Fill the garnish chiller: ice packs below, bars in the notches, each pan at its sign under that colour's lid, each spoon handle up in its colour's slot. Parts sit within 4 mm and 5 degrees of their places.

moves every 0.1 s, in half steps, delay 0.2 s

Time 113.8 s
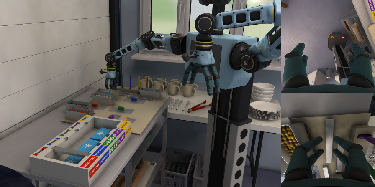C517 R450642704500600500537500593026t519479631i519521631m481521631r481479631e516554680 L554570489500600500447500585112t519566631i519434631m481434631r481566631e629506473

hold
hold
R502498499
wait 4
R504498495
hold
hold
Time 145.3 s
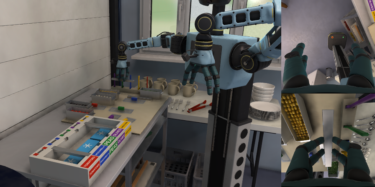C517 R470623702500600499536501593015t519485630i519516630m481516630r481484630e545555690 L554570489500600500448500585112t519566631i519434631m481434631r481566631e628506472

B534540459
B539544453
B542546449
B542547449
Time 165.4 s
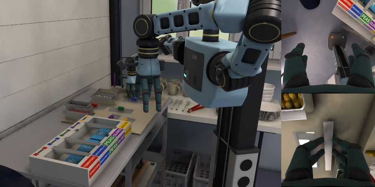C517 R486645687500600500529500596015t518485630i519516630m481516630r481484630e539555643 L506570450500600500480500598112t519566631i519434631m481434631r481566631e569506408

R503496498
hold
R502492496
R500474488
R495454474
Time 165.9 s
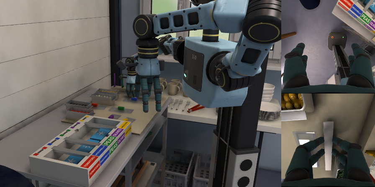C517 R486645687500600500529500596015t518485630i519516630m481516630r481484630e539555643 L505570450500600500480500598112t519566631i519434631m481434631r481566631e569506408

R487436444
R479426413
R473430386
R468440370
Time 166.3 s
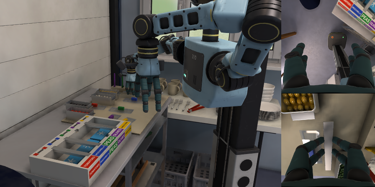C517 R485640683500600499529501596015t518485630i519516630m481516630r481484630e543554644 L505570450500600500480500598112t519566631i519434631m481434631r481566631e569506408

R464452361
R463462355
R462472350
R463476348499502498500
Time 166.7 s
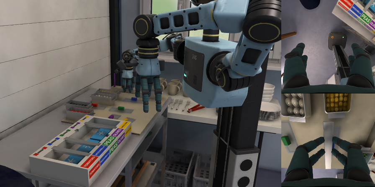C517 R480630665499600500529500596015t518485630i519516630m481516630r481484630e550552644 L506570450500600500480500598112t519566631i519434631m481434631r481566631e569506408

R464482347
R464484347
R463488348
R463488348
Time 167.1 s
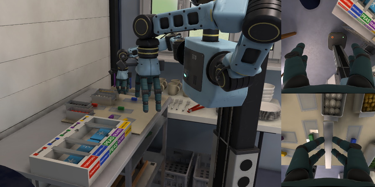C517 R473626641500600501529499596015t518485630i519516630m481516630r481484630e547551644 L505570450500600500480500598112t519566631i519434631m481434631r481566631e569506408

R463490348
R463492348
R464492349
R464494349498502501500e400512465
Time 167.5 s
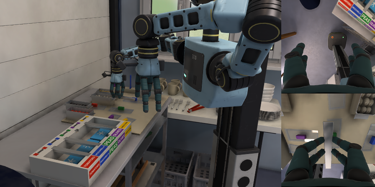C517 R467625618500600501530499596015t518485630i519516630m481516630r481484630e537552643 L505570450500600500480500598112t519566631i519434631m481434631r481566631e569506408

R462494350e396510454
R462494350e395506445
R462494350e390504431
R464492349
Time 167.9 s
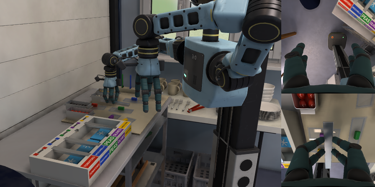C517 R461624594500600500530499595015t518485630i519516630m481516630r481484630e522555637 L505570450500600500480500598112t519566631i519434631m481434631r481566631e569506408

R464494349
R464496349
R462498350
R463502352
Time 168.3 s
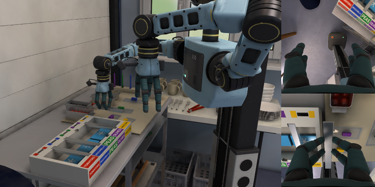C517 R454623570501600501531499595015t518485630i519516630m481516630r481484630e505555626 L505570450500600500480500598112t519566631i519434631m481434631r481566631e569506408

R464508354498502501500
R466514357t500517493
R470522374
R473528393
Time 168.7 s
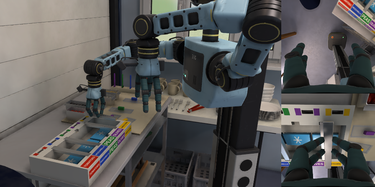C517 R448624547501600501531499595015t518485630i519516630m481516630r481484630e491557609 L505571450500600500480500598112t519566631i519434631m481434631r481566631e570506408

R481534424
R488536453
R495526477
hold
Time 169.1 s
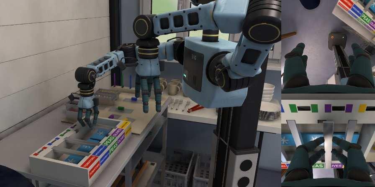C517 R443628528501600501531499595015t518485630i519516630m481516630r481484630e485560591 L505571449500600500480500598112t519566631i519434631m481434631r481566631e570506408

hold
hold
hold
R503500501
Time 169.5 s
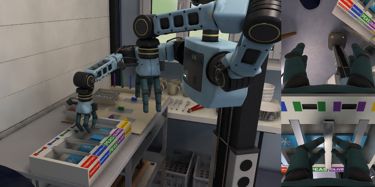C517 R442631525500600500531500595015t518485630i519516630m481516630r481484630e484562588 L506571450500600500480500598112t519566631i519434631m481434631r481566631e570506408

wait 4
R503500505
hold
hold
hold
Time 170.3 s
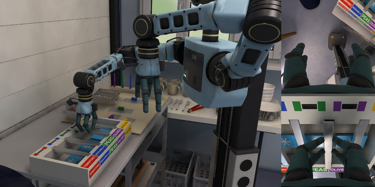C517 R442632525500600500531500595015t518485630i519516630m481516630r481484630e484562588 L505571450500600500480500598112t519566631i519434631m481434631r481566631e570506408

hold
R501498502
R501498504
hold
hold
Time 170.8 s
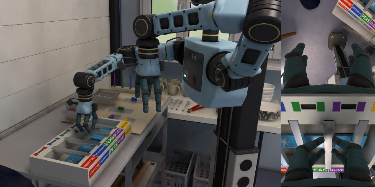C517 R442632526500600500531500595015t518485630i519516630m481516630r481484630e484562588 L505571450500600500480500598112t519566631i519434631m481434631r481566631e570506408

R501502502
R501504502
R501508502
R501510502499500498500
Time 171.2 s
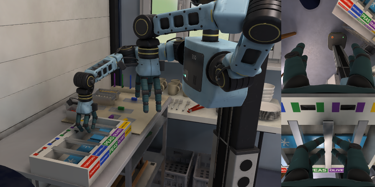C517 R442632526500600500531500595015t518485630i519516630m481516630r481484630e484562589 L506571450500600500480500598112t519566631i519434631m481434631r481566631e570506408

R501512502t500516494
R503514501
R503512501499500498500
R503510501
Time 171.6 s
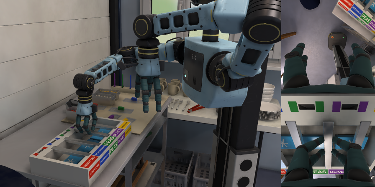C517 R442634526501600500531500595015t518484630i519516630m481516630r481484630e484563588 L506571450500600500480500598112t519566631i519434631m481434631r481566631e570506408

R501508502499500498500i500473486m500472485r500527486
hold
Rt500515493i500474486m500473485r500526486
hold
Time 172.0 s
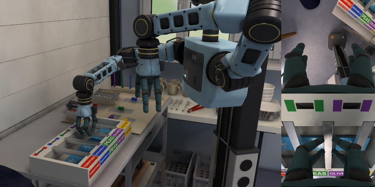C517 R442636526502600499531500595015t518484630i519516630m481516630r481484630e484564588 L506571450500600500480500598112t519566631i519434631m481434631r481566631e570506408

hold
Rt500508497i500486494m500486494r500514494
R503500501t500500501i500501500m500500501r500501500
R504498502t500498500i500502500m500502500r500498500
R504496502t500497500i500503500m500503500r500497500
R504476507
R508456516t500499500i500500499m500500499r500500499
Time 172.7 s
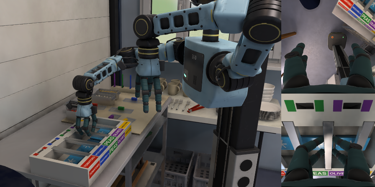C517 R442635526502600499531500595019t518483631i519518631m481518631r481483630e484564588 L506571450500600500480500598112t519566631i519434631m481434631r481566631e570506408

R526452550t500488500i500512500m500512500r500488500
R542460587t500480501i500520501m500521501r500480501
R556476619t500481501r500480501e540474620
R563486636501500502500i500513500e555476629
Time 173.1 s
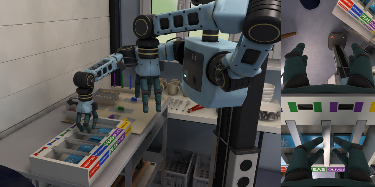C517 R443631528502600499531500595025t518479630i519521630m481520630r481480630e485562591 L505571449500600500480500598112t519566631i519434631m481434631r481566631e570506408

R566494641t500495500
R569498642i500503500
R570498640502502499500
R570498640
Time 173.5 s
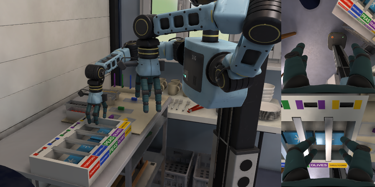C517 R451628548500600499531501595062t518461631i519539631m481539631r481461631e493558611 L506571450500600500480500598112t519566631i519434631m481434631r481566631e570507408

R569498642
R569498642502500499500
R569498642
R569498642
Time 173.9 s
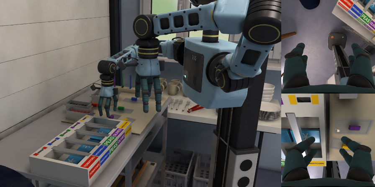C517 R462627570500600499532501595064t518460631i519540631m481540631r481460631e508557629 L506570450500600500480500598112t519566631i519434631m481434631r481566631e570507408

R569498642
R569498642
R569498642
R569496639
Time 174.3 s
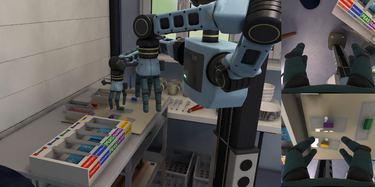C517 R472627592500600499532501595064t518460631i519540631m481540631r481460631e529555641 L506570450500600500480500598112t519566631i519434631m481434631r481566631e570507408

R569496639
R569496639e612486499
R568496640
R568498640
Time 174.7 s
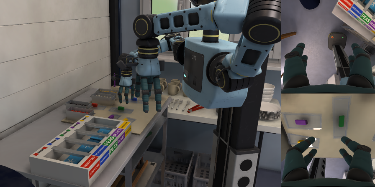C517 R482627614500600499532501595064t518460631i519540631m481540631r481460631e550551644 L506570450500600500480500598112t519566631i519434631m481434631r481566631e569507408

R569498639
R569498639e570490483
R568496637e557496484
R566496638503502501500e548502485
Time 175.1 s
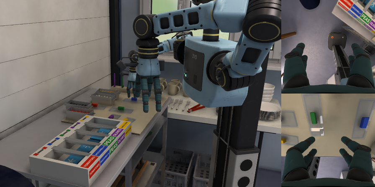C517 R493627636500600499532501595064t518460631i519540631m481540631r481460631e566549642 L505571450500600500480500598112t519566631i519434631m481434631r481566631e569506408

R568496637
R566498638
R567502635
R565506632e498510501
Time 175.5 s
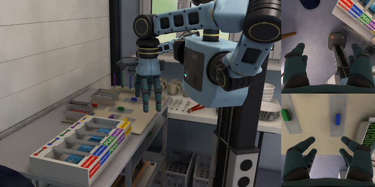C517 R503626658500600499532501595064t518460631i519540631m481540631r481460631e574549640 L506570450500600500480500598112t519566631i519434631m481434631r481566631e569506408

R558512618e489514505
R550516601e483516506
R536522574e481514508
R524526551e481512508
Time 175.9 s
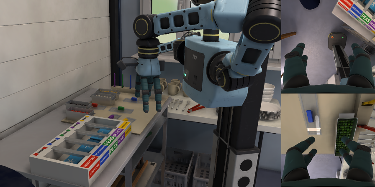C517 R513627680500600499533501595064t518460631i519540631m481540631r481460631e574550640 L506570450500600500480500598112t519566631i519434631m481434631r481566631e569506408

R513520527e486508504
Re492504503
hold
hold
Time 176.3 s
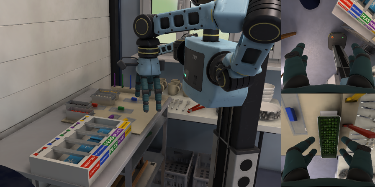C517 R518631690500600499533501594064t518460631i519540631m481540631r481460631e572552641 L506570450500600500480500598112t519566631i519434631m481434631r481566631e569506408

hold
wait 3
R501498497
R499498496
hold
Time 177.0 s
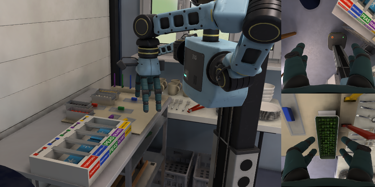C517 R518632690500600500533500595064t518460631i519540631m481540631r481460631e571552641 L506570450500600500480500598112t519566631i519434631m481434631r481566631e569506408

R501498494
hold
hold
hold
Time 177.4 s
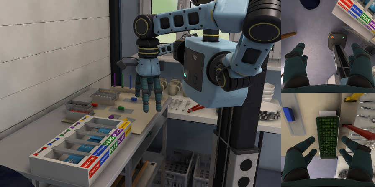C517 R518632690500600500533500595064t518460631i519540631m481540631r481460631e571552641 L506570450500600500480500598112t519566631i519434631m481434631r481566631e569506408

hold
R502500496
R502502496
R502504499
R502514499
R502522499
R501530497
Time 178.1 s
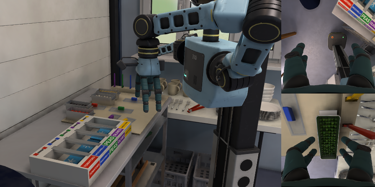C517 R518632690500600500533500595064t518460631i519540631m481540631r481460631e571552641 L506570450500600500480500598112t519566631i519434631m481434631r481566631e569506408

R502532499
R503524498
R503514498
hold
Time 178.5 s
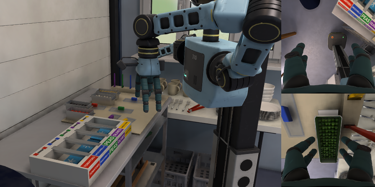C517 R518637690500600500533500595064t518460631i519540631m481540631r481460631e570553641 L506570450500600500480500598112t519566631i519434631m481434631r481566631e569506408

hold
hold
Rt500505500i500495500m500495500r500505500
hold
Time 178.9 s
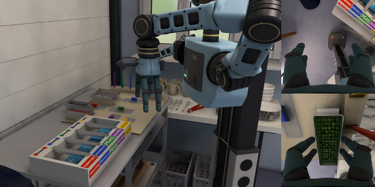C517 R518639690500600500533500595064t518460631i519540631m481540631r481460631e570553642 L506570450500600500480500598112t519566631i519434631m481434631r481566631e569506408

Ri500495500r500505500
Ri500496500m500496500r500504500
Rt500512498i500481497m500481497r500519497
Rt500522495i500467491m500466491r500533491
Rt500525494i500463488m500463488r500537488
R502492499t500520495i500469491m500469491r500531491
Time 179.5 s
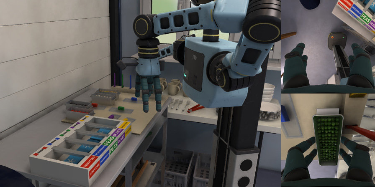C517 R518639690500600500533500595053t518465631i519535631m481535631r481465631e570553642 L506570450500600500480500598112t519566631i519434631m481434631r481566631e569506408

R502484499t500515497i500475494m500475494r500525494
R502478499t500512498i500480496m500480496r500520496
R501476497t500509499i500484497m500483497r500516497
Rt500508499i500486498m500485497r500514498
R502486499i500487498m500486498r500513498
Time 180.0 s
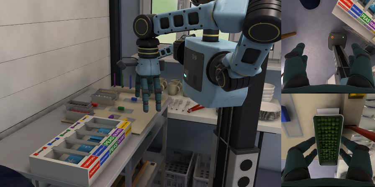C517 R518637690500600500533500595053t518466631i519535631m481535631r481466631e570553641 L506570450500600500480500598112t519566631i519434631m481434631r481566631e569506408

Rt500508499
Rt500509499i500485498m500485498r500515498
Rm500484497r500516497
Ri500484497
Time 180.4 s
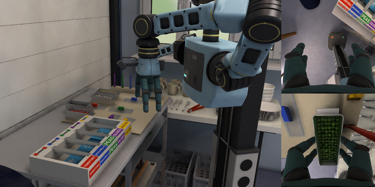C517 R518635690500600500533500595054t518465631i519535631m481535631r481465631e570552641 L506570450500600500480500598112t519566631i519434631m481434631r481566631e569507408

R501494494e503504498
R496478483e513498498
R490462466e519492492
R476450437e523480492
R463448407e527476490
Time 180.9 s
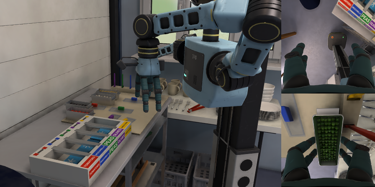C517 R518635689500600500533500595054t518465631i519535631m481535631r481465631e571552641 L505570450500600500480500598112t519566631i519434631m481434631r481566631e569506408

R453456380e521478491
R447464367e514484493 Le499496503
R445472361e502492499
R444478360
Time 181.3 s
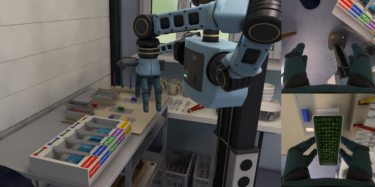C517 R512627677500600501533499595054t518465631i519535631m481535631r481465631e575549640 L506570450500600500480500598112t519566631i519434631m481434631r481566631e569507408

R444482360
R443486358
R443488358e457504514
R444490355e446510516
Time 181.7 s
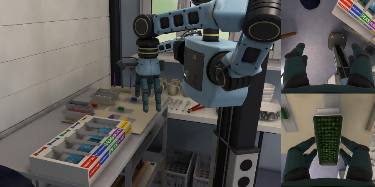C517 R503624656500600501533499595054t518465631i519535631m481535631r481465631e575547640 L505570450500600500480500598112t519566631i519434631m481434631r481566631e569506409

R442488356e430514517
R443488358e423514517
R443488358e410514516
R446490359498498501500e397518510
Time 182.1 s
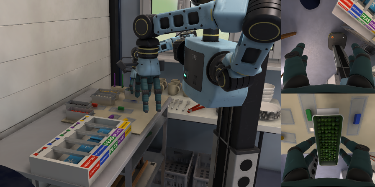C517 R494622634500600501533499594054t518465631i519535631m481535631r481465631e568548642 L505570450500600500480500598112t519566631i519434631m481434631r481566631e569506409

R445490357
R445490357
R444488360
R444488360
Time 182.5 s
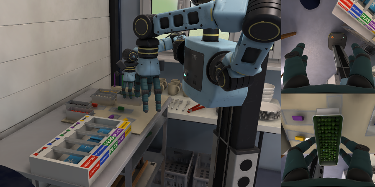C517 R485621612500600501532499595054t518465631i519535631m481535631r481465631e552550644 L505570450500600500480500598112t519566631i519434631m481434631r481566631e569506409

R444488360
R446488359t500511499i500483497m500482497r500518497
R446490359
R446490359
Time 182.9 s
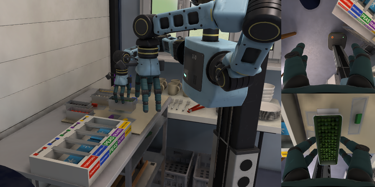C517 R475620590500600501532499595054t518465631i519535631m481535631r481465631e530553641 L505570450500600500480500598112t519566631i519434631m481434631r481566631e569506409

R443488358
R444488360e383504402
R444488360e394502393 Le497502499
R445488361
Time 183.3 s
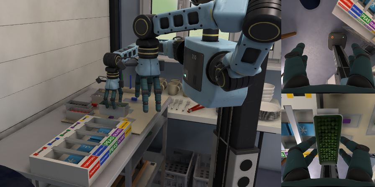C517 R466619568501600501532499595054t518465631i519535631m481535631r481465631e509556630 L505570450500600500480500598112t519566631i519434631m481434631r481566631e570506409

R444488360
R445492361
R446494363
R447498367
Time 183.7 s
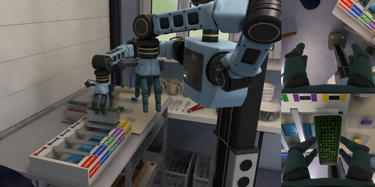C517 R457617546501600501532499595054t518465631i519535631m481535631r481465631e493556612 L505570450500600500480500598112t519566631i519434631m481434631r481566631e570506408

R453506380
R460512399
R471520426
R481524453
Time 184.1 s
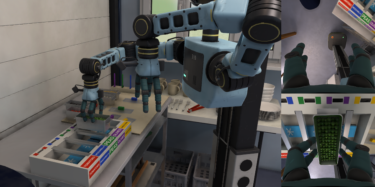C517 R448617524501600501532499595054t518465631i519535631m481535631r481465631e484557591 L505571450500600500480500598112t519566631i519434631m481434631r481566631e570506408

R489520476
hold
hold
hold
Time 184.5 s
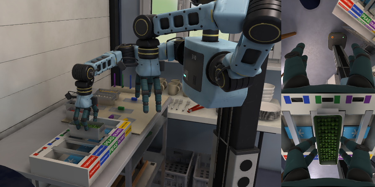C517 R444621514500600500532499595054t518465631i519535631m481535631r481465631e483559580 L505571449500600500480500598112t519566631i519434631m481434631r481566631e570506408

hold
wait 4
R503498505
hold
R503498505
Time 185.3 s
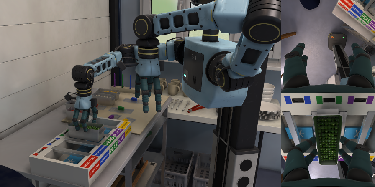C517 R444622514500600500532500595054t518465631i519535631m481535631r481465631e483560580 L505571449500600500480500598112t519566631i519434631m481434631r481566631e570506408

hold
R502496503
hold
hold
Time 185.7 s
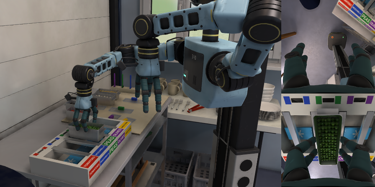C517 R444622514500600500532500595054t518465631i519535631m481535631r481465631e483560580 L505571449500600500480500598112t519566631i519434631m481434631r481566631e570506408

R502498503
hold
R501500504
R501502502
R501512502
R503522501
R503532501
